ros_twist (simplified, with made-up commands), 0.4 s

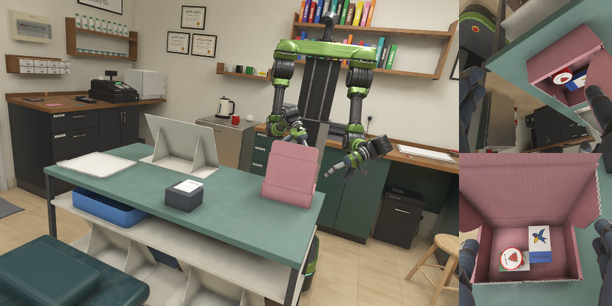R 582 -21 1072, 71 -4 -71, 2 -100 7, 126, tips 0 -75 145, 12 73 147, -12 74 147. L 592 194 1009, -16 -46 -87, 74 -64 20, 116, tips 0 67 146, 12 -66 146, -12 -66 147. Base. Camera 1935 105 1439, -91 -29 -29, -34 93 12

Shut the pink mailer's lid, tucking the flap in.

right_twist: {linear: {x: 0.066, y: 0.022, z: 0.127}, angular: {x: -0.12, y: -0.67, z: 0.09}}
right_gripper: {position: 0.126}
right_thumb: {thumb_x: 0.000, thumb_y: 0.000, thumb_z: 0.000}
right_index: {index_x: 0.000, index_y: 0.000, index_z: 0.000}
right_middle: {middle_x: 0.000, middle_y: 0.000, middle_z: 0.000}
left_twist: {linear: {x: 0.013, y: -0.018, z: -0.014}, angular: {x: -0.50, y: 0.35, z: 0.34}}
left_gripper: {position: 0.116}
left_thumb: {thumb_x: 0.000, thumb_y: 0.000, thumb_z: 0.000}
left_index: {index_x: 0.000, index_y: 0.000, index_z: 0.000}
left_middle: {middle_x: 0.000, middle_y: 0.000, middle_z: 0.000}
cmd_vel: {linear: {x: 0.000, y: 0.000}, angular: {z: 0.000}}
